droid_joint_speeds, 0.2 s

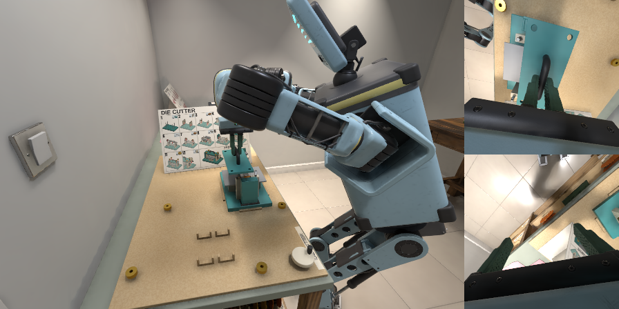R joints 107 46 -57 127 -79 115 -98, 383 -202 1041, 0 0 -100, 0 100 0, 110. L joints 149 39 -110 115 113 -81 10, 433 161 1036, 1 0 -100, 87 50 0, 12. Torso joints 407. Base. Camera 188 816 1359, 33 -84 -43, -93 -36 -3

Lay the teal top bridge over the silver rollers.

[0.00, 0.01, 0.00, 0.00, 0.00, 0.00, 0.00, 0.00, -0.05, -0.21, 0.06, 0.03, 0.00, 0.08, 0.23, 1.00, 0.000, 0.000, 0.000, 0.00]
